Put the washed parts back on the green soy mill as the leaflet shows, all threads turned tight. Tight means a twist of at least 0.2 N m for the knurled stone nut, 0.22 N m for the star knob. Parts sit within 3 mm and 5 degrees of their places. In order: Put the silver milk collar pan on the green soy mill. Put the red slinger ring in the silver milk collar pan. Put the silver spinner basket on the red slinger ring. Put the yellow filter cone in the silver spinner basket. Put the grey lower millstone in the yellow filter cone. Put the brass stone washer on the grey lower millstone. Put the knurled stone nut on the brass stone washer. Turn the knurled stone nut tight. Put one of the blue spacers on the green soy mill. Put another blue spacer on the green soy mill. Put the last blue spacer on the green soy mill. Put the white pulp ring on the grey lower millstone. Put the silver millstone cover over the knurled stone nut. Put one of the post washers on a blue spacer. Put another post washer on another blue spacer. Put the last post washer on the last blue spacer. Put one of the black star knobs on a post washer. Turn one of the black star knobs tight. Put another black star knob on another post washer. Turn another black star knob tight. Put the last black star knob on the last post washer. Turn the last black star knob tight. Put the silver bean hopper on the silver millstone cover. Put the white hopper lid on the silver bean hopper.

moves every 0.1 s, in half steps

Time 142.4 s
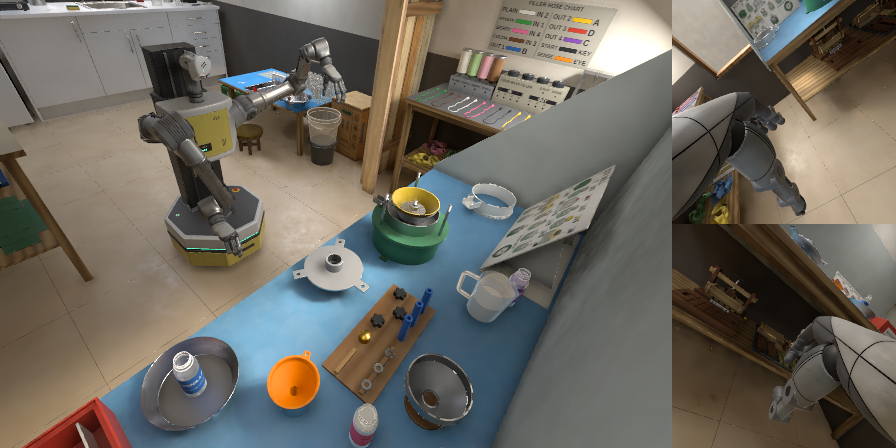C540 R419737467530587461555451432022t515524622i517577624m507547580r489544571e372621498 L503641662500600500427500568104t509510633i525388635m507387635r489387631e450648733

R498540500e502542500 L498538500e500540500
R500538500e502542500 L498538500e500540500
R500538500e500540500 L498536500e500538500
R498538500e500542500 L498538500e500540500
R498538500e500540500 L496538500e500540500
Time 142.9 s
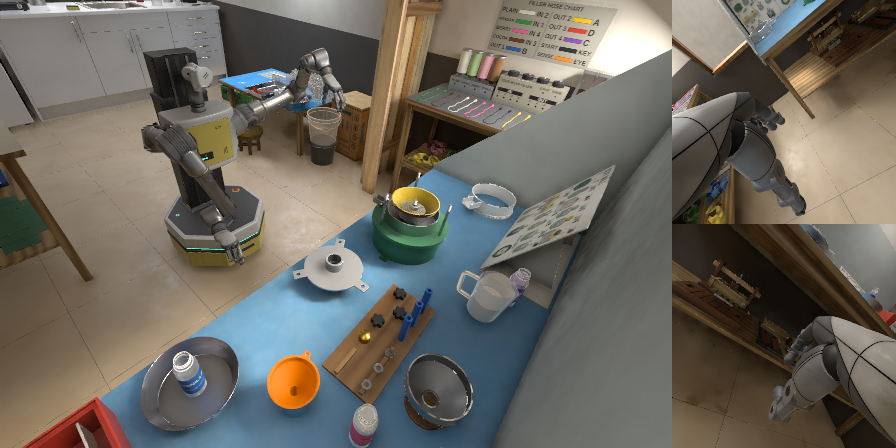C540 R419748467530587461555451432022t515524622i517577624m507547580r489544571e372632498 L503652662500600500427500568104t509510633i525388635m507387635r489387631e450659733

R498538500e502540502 L496536502e500538500
R498540500e502542502 L498538502e500540500
R498542500e500544500 L498540500e502542498
R498540500e500542500 L498538498e502540498
R498536500e500538502 L498534500e502536498
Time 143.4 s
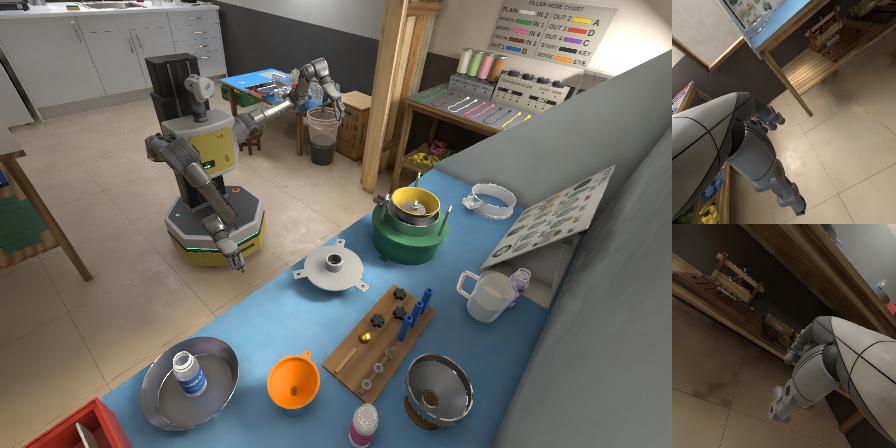C540 R419759467530587461555451432022t515524622i517577624m507547580r489544571e372644498 L503663662500600500427500568104t509510633i525388635m507387635r489387631e450671733

R500528502e498532504 L496528500e502534496
R500522502e498524502 L496522500e502526498
R498516500e500518500 L498514500e500516500
R498510500 L498508500e500508500
hold
